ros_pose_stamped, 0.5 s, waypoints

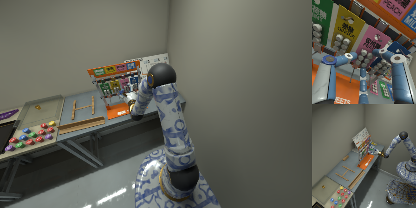R 656 84 215, 100 2 -5, 2 -100 -1, 47, tips 0 -27 144, 31 13 146, -31 15 146. Base. Head -22 48. Camera 13 122 739, 62 -25 -74, -38 -93 0
pose: {position: {x: 0.6556, y: 0.0837, z: 0.2150}, orientation: {x: -0.725, y: -0.003, z: -0.689, w: 0.012}}
gripper: {position: 0.0473}
thumb: {thumb_x: 0.0000, thumb_y: -0.0272, thumb_z: 0.1439}
index: {index_x: 0.0311, index_y: 0.0128, index_z: 0.1457}
middle: {middle_x: -0.0308, middle_y: 0.0146, middle_z: 0.1459}
base: {forward: 0.0000, left: 0.0000, turn_left: 0.000}
head: {pan: -0.384, tilt: 0.839}

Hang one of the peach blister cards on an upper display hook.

pose: {position: {x: 0.6548, y: 0.0836, z: 0.2156}, orientation: {x: -0.726, y: -0.003, z: -0.688, w: 0.012}}
gripper: {position: 0.0495}
thumb: {thumb_x: 0.0000, thumb_y: -0.0287, thumb_z: 0.1439}
index: {index_x: 0.0325, index_y: 0.0134, index_z: 0.1460}
middle: {middle_x: -0.0322, middle_y: 0.0157, middle_z: 0.1460}
base: {forward: -0.0002, left: -0.0003, turn_left: 0.000}
head: {pan: -0.378, tilt: 0.838}
